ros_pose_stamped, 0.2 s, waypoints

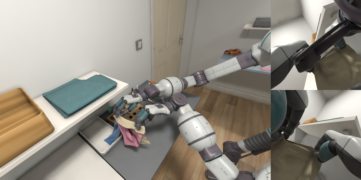R 881 128 217, 55 53 -65, 47 44 76, 0, tips 22 50 152, 28 72 155, 7 69 154. L 743 182 218, 54 55 -64, -45 -45 -77, 0, tips 22 -54 151, 29 -71 154, 6 -67 153. Base. Camera 597 604 755, 27 -78 -57, -96 -27 -9
right_pose: {position: {x: 0.8813, y: 0.1282, z: 0.2173}, orientation: {x: 0.362, y: 0.832, z: 0.387, w: 0.165}}
right_gripper: {position: 0.0001}
right_thumb: {thumb_x: 0.0225, thumb_y: 0.0502, thumb_z: 0.1518}
right_index: {index_x: 0.0281, index_y: 0.0719, index_z: 0.1547}
right_middle: {middle_x: 0.0068, middle_y: 0.0694, middle_z: 0.1541}
left_pose: {position: {x: 0.7428, y: 0.1817, z: 0.2176}, orientation: {x: -0.838, y: 0.345, z: -0.158, w: 0.393}}
left_gripper: {position: 0.0000}
left_thumb: {thumb_x: 0.0216, thumb_y: -0.0539, thumb_z: 0.1508}
left_index: {index_x: 0.0294, index_y: -0.0711, index_z: 0.1545}
left_middle: {middle_x: 0.0062, middle_y: -0.0668, middle_z: 0.1535}
base: {forward: 0.0000, left: 0.0000, turn_left: 0.000}

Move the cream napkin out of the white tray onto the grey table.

right_pose: {position: {x: 0.8842, y: 0.1283, z: 0.2148}, orientation: {x: 0.362, y: 0.832, z: 0.387, w: 0.164}}
right_gripper: {position: 0.0000}
right_thumb: {thumb_x: 0.0266, thumb_y: 0.0830, thumb_z: 0.1359}
right_index: {index_x: 0.0289, index_y: 0.0462, index_z: 0.1433}
right_middle: {middle_x: 0.0068, middle_y: 0.0585, middle_z: 0.1487}
left_pose: {position: {x: 0.7453, y: 0.1819, z: 0.2152}, orientation: {x: -0.838, y: 0.345, z: -0.157, w: 0.393}}
left_thumb: {thumb_x: 0.0258, thumb_y: -0.0840, thumb_z: 0.1356}
left_index: {index_x: 0.0289, index_y: -0.0474, index_z: 0.1441}
left_middle: {middle_x: 0.0069, middle_y: -0.0558, middle_z: 0.1482}
base: {forward: -0.0241, left: 0.0000, turn_left: 0.000}
